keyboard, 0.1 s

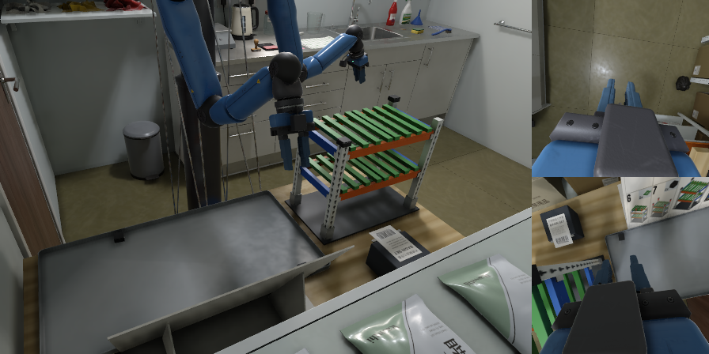R 98 463 751, 18 88 -44, -92 -1 -39, 35. L 470 556 1683, 34 92 19, 44 2 -90, 22. Base. Camera 730, 3 56 83, 100 -5 0

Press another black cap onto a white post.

R> a12 f22 s1 i2
